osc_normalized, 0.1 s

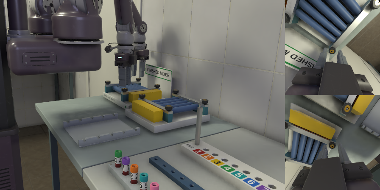R 336 74 110, 0 0 -100, -80 -60 0, 36. L 498 245 106, 0 -1 -100, -48 88 -1, 36. Base. Camera -159 -872 339, 51 82 -25, 86 -52 3

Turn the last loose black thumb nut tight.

[-0.014, -0.117, 0.060, 0.000, 0.000, 0.000, -0.27, -0.073, -0.004, 0.074, 0.000, -0.003, 0.148, -0.27, 0.000, 0.000, 0.000]
